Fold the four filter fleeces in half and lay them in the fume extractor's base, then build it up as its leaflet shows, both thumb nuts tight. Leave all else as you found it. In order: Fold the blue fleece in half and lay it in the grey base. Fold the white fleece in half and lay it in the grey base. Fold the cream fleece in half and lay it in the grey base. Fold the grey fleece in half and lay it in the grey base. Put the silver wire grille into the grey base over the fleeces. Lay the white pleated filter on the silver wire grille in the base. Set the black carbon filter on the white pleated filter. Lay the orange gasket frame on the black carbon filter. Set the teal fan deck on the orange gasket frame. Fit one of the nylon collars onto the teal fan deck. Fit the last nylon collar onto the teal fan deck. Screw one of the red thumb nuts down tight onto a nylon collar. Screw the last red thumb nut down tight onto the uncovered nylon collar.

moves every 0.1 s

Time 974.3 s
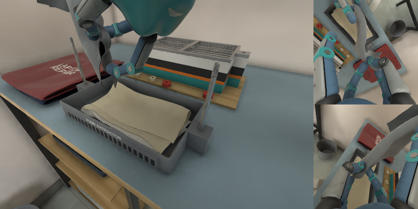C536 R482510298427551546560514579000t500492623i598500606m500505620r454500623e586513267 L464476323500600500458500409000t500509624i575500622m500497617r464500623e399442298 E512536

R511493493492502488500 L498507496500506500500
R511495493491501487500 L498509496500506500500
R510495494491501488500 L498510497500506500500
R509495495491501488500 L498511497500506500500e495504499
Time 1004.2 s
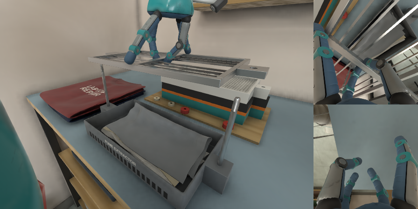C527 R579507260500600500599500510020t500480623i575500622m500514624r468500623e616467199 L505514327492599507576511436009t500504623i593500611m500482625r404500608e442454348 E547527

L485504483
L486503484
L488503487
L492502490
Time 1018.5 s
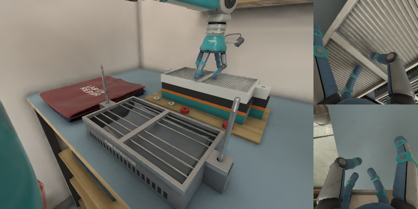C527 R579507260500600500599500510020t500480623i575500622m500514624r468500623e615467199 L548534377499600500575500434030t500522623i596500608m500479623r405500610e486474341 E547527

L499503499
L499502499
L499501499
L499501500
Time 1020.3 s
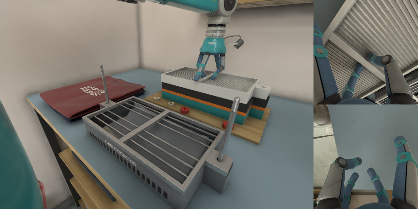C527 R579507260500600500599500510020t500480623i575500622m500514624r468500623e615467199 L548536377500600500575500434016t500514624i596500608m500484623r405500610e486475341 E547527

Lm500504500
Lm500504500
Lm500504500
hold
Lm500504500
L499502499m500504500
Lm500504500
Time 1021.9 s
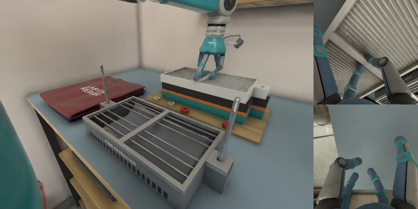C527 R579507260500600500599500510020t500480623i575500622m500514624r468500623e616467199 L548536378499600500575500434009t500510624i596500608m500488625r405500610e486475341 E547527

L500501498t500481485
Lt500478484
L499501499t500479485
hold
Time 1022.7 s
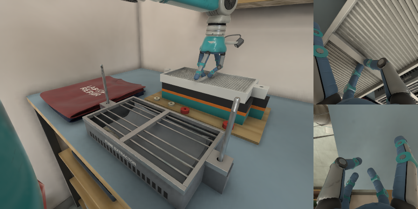C527 R576507261500600500599500510020t500480623i575500622m500514624r468500623e613468200 L545535379500600500575500434005t500503621i596500608m500485626r405500610e483475342 E547527

Lt500503504
Lt500511504m500495500
Lt500508499m500493500
Lt500509500
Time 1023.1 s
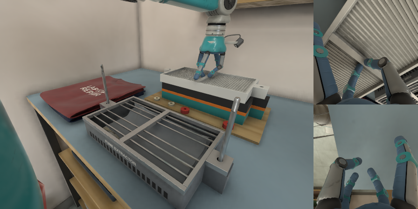C527 R576508261500600500599500510020t500480623i575500622m500514624r468500623e613468200 L545536379500600500575500434010t500505619i596500608m500481626r405500610e483475342 E547527

Lt500509499
Lt500510499m500499501
Lt500512501m500501502
Lt500506503m500505501
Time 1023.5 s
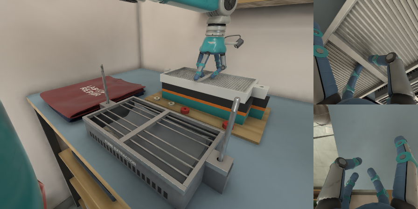C527 R579507260500600500599500510020t500480623i575500622m500514624r468500623e616467199 L548535378499600500575500434023t500518620i596500608m500481626r405500610e486475341 E547527

Lm500506500
Lt500498502m500505500
hold
Lm500501500
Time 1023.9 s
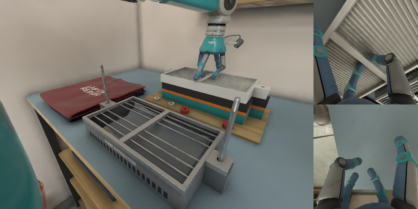C527 R579507260500600500599500510020t500480623i575500622m500514624r468500623e616467199 L548535378499600500575501434018t500517622i596500608m500486626r405500610e486475341 E547527

Lm500496500
Lm500493501
Lm500493501
Lm500492501
L498501500m500490502
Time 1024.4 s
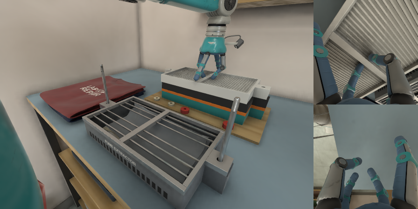C527 R579507260500600500599500510020t500480623i575500622m500514624r468500623e615467199 L548536377499600500575500434019t500517622i596500608m500484625r405500610e486475341 E547527

L497501501m500488503
Lm500491503
Lm500494502
Lm500498502
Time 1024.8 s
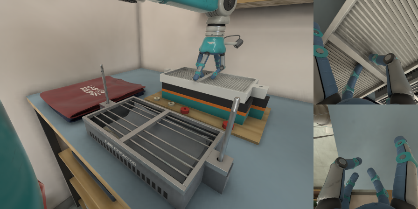C527 R579507260500600500599500510020t500480623i575500622m500514624r468500623e615467199 L548536378500600500575500434023t500517622i596500608m500481625r405500610e486475341 E547527

Lm500502501
Lm500505500
Lm500505500
L499502499m500504500
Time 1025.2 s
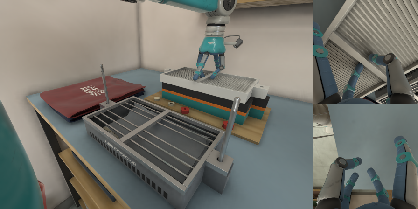C527 R579507260500600500599500510020t500480623i575500622m500514624r468500623e616467199 L547536378499600500575501434019t500517622i596500608m500485625r405500610e486475341 E547527

Lm500501501
Lm500496502
Lm500490503
Lm500488504
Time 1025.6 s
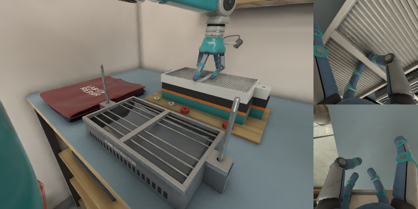C527 R579507260500600500599500510020t500480623i575500622m500514624r468500623e615467199 L547536378500600500575500434016t500517622i596500608m500487625r405500610e485475341 E547527

L499500499
L498498500m500488503
L498495500
L499492500
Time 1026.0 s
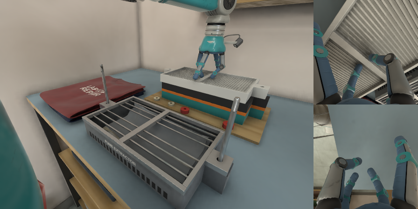C527 R579507260500600500599500510020t500480623i575500622m500514624r468500623e615467199 L547535378499600500575500434023t500517622i596500608m500480627r405500610e485474342 E547527

L500491499m500497499
Lt500501501m500499499
L499497499m500499499
Lm500500499
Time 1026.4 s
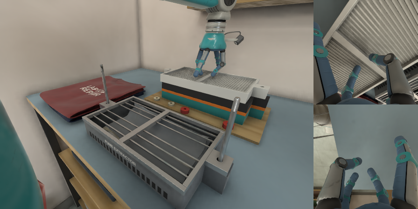C527 R579507260500600500599500510020t500480623i575500622m500514624r468500623e615467199 L547533378499600500575500434029t500518623i596500608m500475627r405500610e485473342 E547527

Lm500500499
Lt500503501i499500501m500498500r499500500
Lt500516504i494500505m500486502r505500504
Lt500533505i485500511m500469501r513500510
Lt500544501i479500513m500459497r519500512
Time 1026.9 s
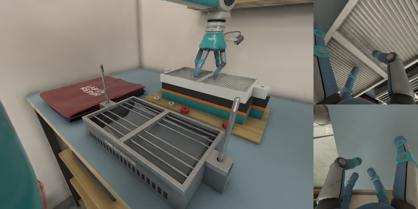C527 R579507260500600500599500510020t500480623i575500622m500514624r468500623e615467199 L547533378499600500575500434055t500532627i591500613m500464628r409500613e485473342 E547527

Lt500537497i481500511m500463495r518500511
Lt500524495i488500506r513500506
Lt500514496
hold
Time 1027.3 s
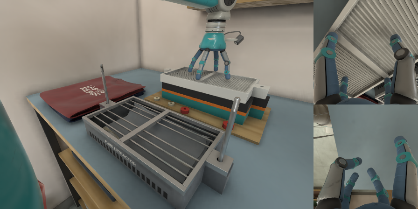C527 R579507260500600500599500510020t500480623i575500622m500514624r468500623e615467199 L547533378499600500575500434126t500569625i574500623m500429624r426500623e485473342 E547527

Lm500499499
L499498500500501500500t500489500i491500500m500508499r508500500
L499498500500503500500t500487500i487500500m500512499r512500500
L500498499500505500500r511500500
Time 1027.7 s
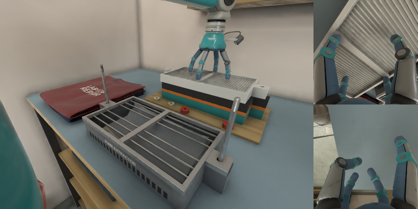C527 R579507260500600500599500510020t500480623i575500622m500514624r468500623e615467199 L547533378499600500574500433117t500565624i566500624m500435624r434500624e485473342 E547527

L500499499500507500500t500492499i489500499m500511499r510500499
L500499499500508499500t500494500i489500500m500512500r511500500
L499498500500509499500t500494500i488500500m500513500r511500500
L499498500500509500500t500494500i487500500m500513500r512500500
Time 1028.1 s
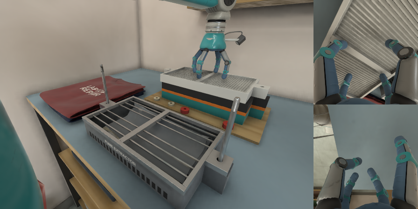C527 R579507260500600500599500510020t500480623i575500622m500514624r468500623e615467199 L547533378500600500566500425095t500556623i553500623m500448623r447500623e485473342 E547527

L500498499500508500500t500493500i488500500m500513500r512500500
L500499498500508500500t500493500i488500500m500512500r512500500
L499499499500509500500t500492500i488500500m500512500r512500500
L499499500500509500500t500492500i488500500m500512500r512500500
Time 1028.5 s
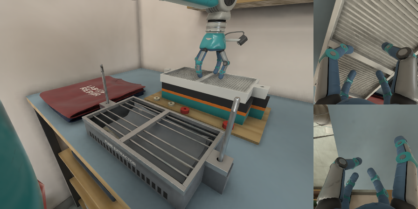C527 R579507260500600500599500510020t500480623i575500622m500514624r468500623e615467199 L547533378500600499555500417073t500548623i539500623m500462623r460500623e485474342 E547527

L500498500500509500500t500491500i489500500m500510500r512500500
L500498499500509500500t500489500i495500500m500505500r505500500
L499498499500508500500t500488500i496500500m500504500r505500500
L499498499500508500500i499500500m500501500r501500500
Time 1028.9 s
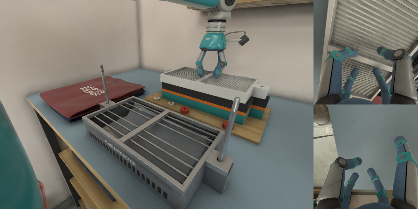C527 R579507260500600500599500510020t500480623i575500622m500514624r468500623e615467199 L548533378500600499545500411054t500538624i530500623m500470623r469500623e485474341 E547527

L499499499500509500500t500495498i490500497m500510497r511500497
L500499499500509500500t500496500i499500500m500501500r501500500
L500499500500508500500t500494498i493500498m500506498r507500498
L499498500500508500500t500488497i487500496m500512496r513500495
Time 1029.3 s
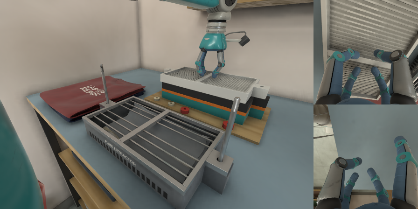C527 R579507260500600500599500510020t500480623i575500622m500514624r468500623e615467199 L548533378499600499532500405041t500529623i526500622m500475622r474500622e486474341 E547527

L499498499500509499500t500499500i500500501m500500501r501500500
L500498499500509499500i506500502m500494502r494500502
L499499499500508500500
L500499499500508500500
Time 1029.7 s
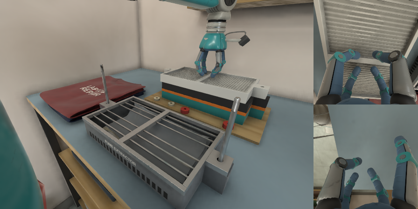C527 R579507260500600500599500510020t500480623i575500622m500514624r468500623e615467199 L548533377500600499519499402039t500527623i526500623m500474623r475500623e485474341 E547527

L499498499500509500500
L499498499500508500500
L499498500500506500500
hold
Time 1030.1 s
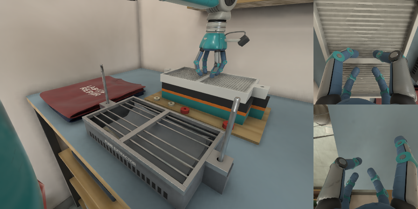C527 R579507260500600500599500510020t500480623i575500622m500514624r468500623e615467199 L548533377500600499508499400042t500528623i528500623m500472623r472500623e486474341 E547527

L500499499500501500500
hold
hold
hold
L499499500
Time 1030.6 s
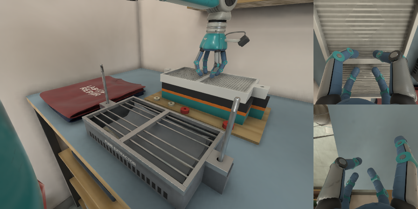C527 R579507260500600500599500510020t500480623i575500622m500514624r468500623e615467199 L548533377500600499507499400042t500528623i528500623m500472623r472500623e486474341 E547527

L499501500
L498503501
L498503501
L499502500
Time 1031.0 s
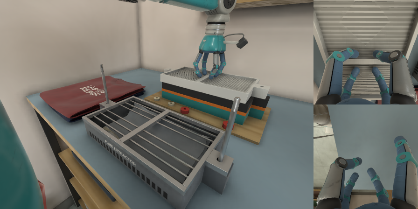C527 R579507260500600500599500510020t500480623i575500622m500514624r468500623e615467199 L548535378500600499507499400042t500528623i528500623m500472623r472500623e486475341 E547527

L499502499
L499502499
L499501500
L500500499
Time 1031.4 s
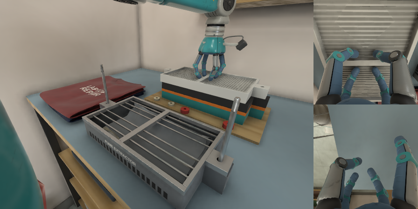C527 R579507260500600500599500510020t500480623i575500622m500514624r468500623e615467199 L547536378500600499507499400042t500528623i528500623m500472623r472500623e486476341 E547527

hold
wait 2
L499499500t500496500i495500500m500504500r505500500
hold
Li495500500m500505500r505500500
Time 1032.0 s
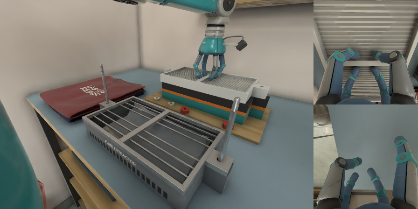C527 R579507260500600500599500510020t500480623i575500622m500514624r468500623e615467199 L548536378500600499507499400038t500525623i525500623m500474623r475500623e486476341 E547527

Lt500496500i495500500m500505500r505500500
Lt500496500i495500500m500505500r505500500
Li495500500m500505500r505500500
Lt500496500i495500500m500505500r506500500
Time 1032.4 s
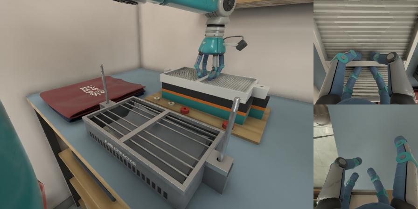C527 R579507260500600500599500510020t500480623i575500622m500514624r468500623e615467199 L548536378500600499507499400028t500521623i520500623m500479623r480500623e486476341 E547527

Lt500496500i495500500m500505500r505500500
Li495500500m500505500r506500500
Lt500496501i500500499m500505500r501500500
Lt500497499i494500497m500505498r507500497
Lt500491495i484500492m500515492r516500491
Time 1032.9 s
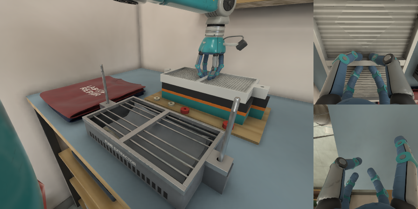C527 R579507260500600500599500510020t500480623i575500622m500514624r468500623e615467199 L548536378500600499507499400021t500518624i518500623m500483624r483500624e486476341 E547527

Lt500485490i475500485m500523485r525500484
Lt500484490i474500484m500524484r526500484
Li475500485m500523485r524500485
Lm500523486
Li476500486
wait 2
L499497499
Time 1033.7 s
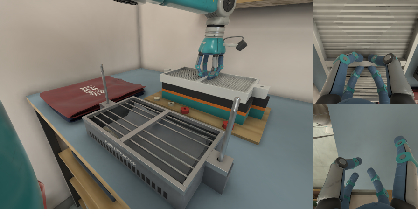C527 R579507260500600500599500510020t500480623i575500622m500514624r468500623e615467199 L547536378500600499507499400017t500516622i516500622m500485622r485500622e486476341 E547527

L499494499
L500491499
L500489499
L499488499
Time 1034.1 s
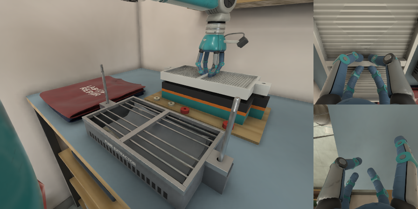C527 R579507260500600500599500510020t500480623i575500622m500514624r468500623e615467199 L548533378500600499507499400017t500516622i516500622m500485622r485500622e486475341 E547527

L499486499
L499485500
L500484500
L499485499
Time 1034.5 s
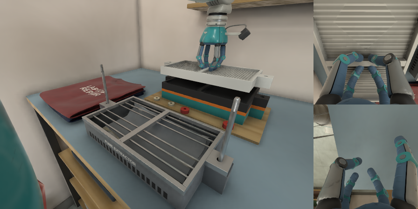C527 R579507260500600500599500510020t500480623i575500622m500514624r468500623e615467199 L548528378500600499507499400017t500516622i516500622m500485622r485500622e485472341 E547527

L499486499
hold
L500495499
hold
hold
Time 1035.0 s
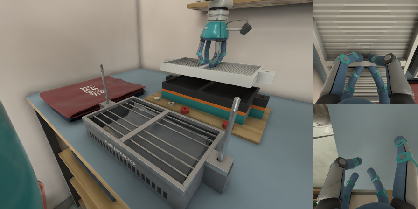C527 R579507260500600500599500510020t500480623i575500622m500514624r468500623e615467199 L548525378500600499507499400017t500516622i516500622m500485622r485500622e485470341 E547527

L497494497501500500500
L495489494
L492484491501500500500
L489481488
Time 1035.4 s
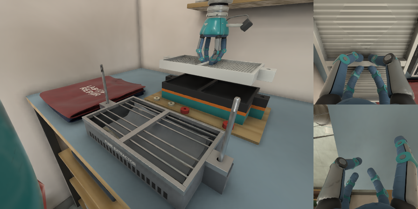C527 R579507260500600500599500510020t500480623i575500622m500514624r468500623e615467199 L546522376499600500507500400017t500516622i516500622m500485622r485500622e481468343 E547527

L487481486
L485482483
L483483481
L482483481
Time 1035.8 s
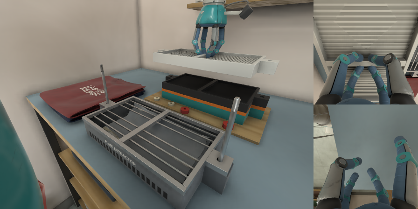C527 R579507260500600500599500510020t500480623i575500622m500514624r468500623e615467199 L540515369500600501507501400017t500516622i516500622m500485622r485500622e471463347 E547527

L482484481
L482485481
L482486481
L482488480
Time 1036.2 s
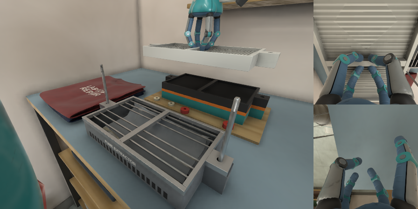C527 R579507260500600500599500510020t500480623i575500622m500514624r468500623e615467199 L532510361500600501507501400017t500516622i516500622m500485622r485500622e461459348 E547527

L481491479
L480494478500499500500
L479496477
L479497476e479493499
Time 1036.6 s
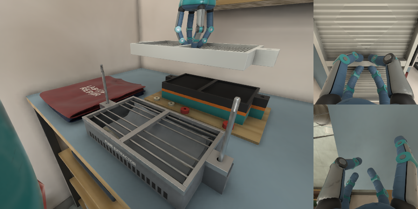C527 R579507260500600500599500510020t500480623i575500622m500514624r468500623e615467199 L524508352500600501508501400017t500516622i516500622m500485622r485500622e452457349 E547527

L479497476
L479497477
L479497477
L479498477499500500500
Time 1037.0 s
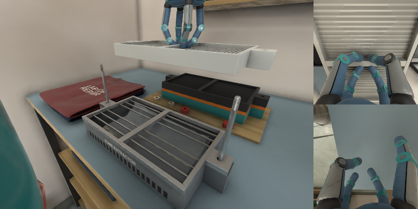C527 R579507260500600500599500510020t500480623i575500622m500514624r468500623e615467199 L515507342500600501508501400017t500516622i516500622m500485622r485500622e443454348 E547527

L479497477
L479497477t500486492i476500485m501523485r523500486
L481498478
L482499480
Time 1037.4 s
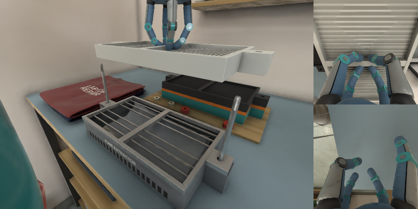C527 R579507260500600500599500510020t500480623i575500622m500514624r468500623e615467199 L506507333500600501508501400017t500516622i516500622m500485622r485500622e436453347 E547527

L484500482
L485500483
L486500483
L486500484
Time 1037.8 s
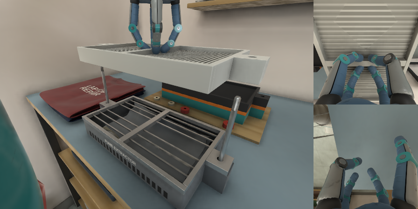C527 R579507260500600500599500510020t500480623i575500622m500514624r468500623e615467199 L500508325500600501508501400017t500516622i516500622m500485622r485500622e431452346 E547527

L489501487
L492503491e495497498
L495503495m501523485
L497502497m501523485
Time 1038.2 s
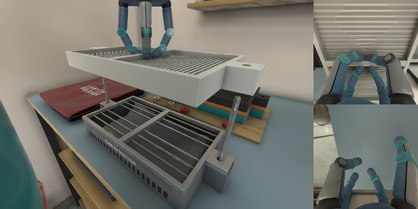C527 R579507260500600500599500510020t500480623i575500622m500514624r468500623e615467199 L496510322500600501508501400017t500516622i516500622m500485622r485500622e428451345 E547527

Lm501523485
L499499499m501523485
Lm501523485
Lm501523485
Lm501523485
L500499499m501523485
L501500499m501523485
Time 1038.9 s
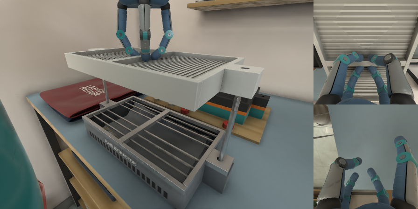C527 R579507260500600500599500510020t500480623i575500622m500514624r468500623e615467199 L496510321500600501508501400017t500516622i516500622m500485622r485500622e428452345 E547527

L501501499m502523485
L500501499m502523485
Lm502523485
Lm502523485
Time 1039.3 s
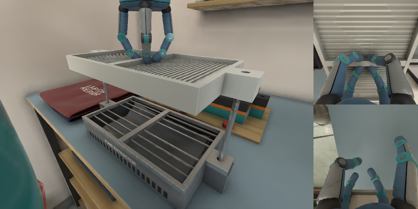C527 R579507260500600500599500510020t500480623i575500622m500514624r468500623e615467199 L496511321500600501508501400017t500516622i516500622m500485622r485500622e429452345 E547527

Lm502523485
Lm502523485
Lm502523485
L500500500m502523485
L500501500501499500500m502523485
L499502500m502523485
L499502499m502523485
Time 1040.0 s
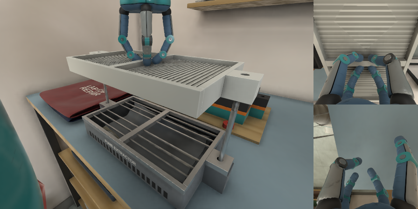C527 R579507260500600500599500510020t500480623i575500622m500514624r468500623e615467199 L496512321500600501509501400017t500516622i516500622m500485622r485500622e429453346 E547527

L499502499m502523485
L500502499m502523485
L500502500m502523485r523501486
L499502500i476501485m502523485r523501486
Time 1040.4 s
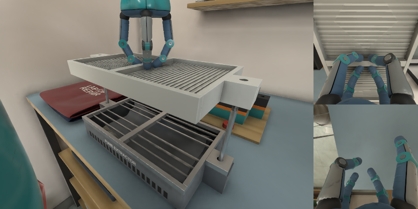C527 R579507260500600500599500510020t500480623i575500622m500514624r468500623e615467199 L496514321500600501509501400017t500516622i516500622m500485622r485500622e429453346 E547527

L499502499i476501485m502523485r523501486
L499503499i476501485m502523485r523501486
L500504499i476501485m502523485r523501486
L499504499i476501485m502523485r523501486
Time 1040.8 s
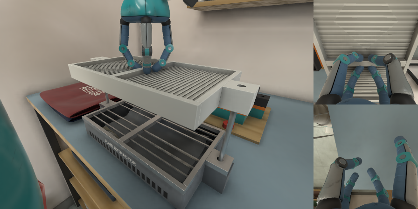C527 R579507260500600500599500510020t500480623i575500622m500514624r468500623e615467199 L496516321500600502509502400017t500516622i516500622m500485622r485500622e430454346 E547527

L499504499i476501485m502523485r523501486
L499504500i476501485m502523485
L500504500i476501485m502524485r523501486
L500504499m502524484r523501486
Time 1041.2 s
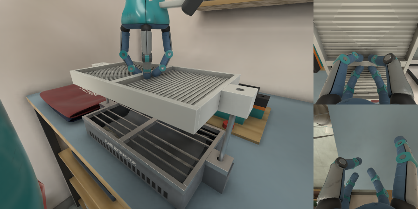C527 R579507260500600500599500510020t500480623i575500622m500514624r468500623e615467199 L496519321500600501508501400017t500515621i516500622m500485622r485500622e430455346 E547527

L499504499m502524484r523501486
L499504499m502524484r523501486
L499504500m502524484
L500504499m502524484
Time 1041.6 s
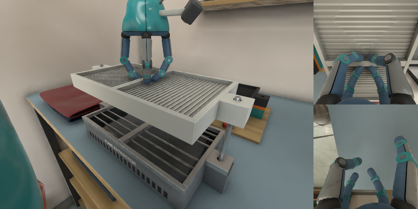C527 R579507260500600500599500510020t500480623i575500622m500514624r468500623e615467199 L496521321500600501509502400017t500516621i516500622m500485622r485500622e430457347 E547527

L500504499m502524484
L500503499m502524484
L499503500m502524484
L499504500i476501485m502524484
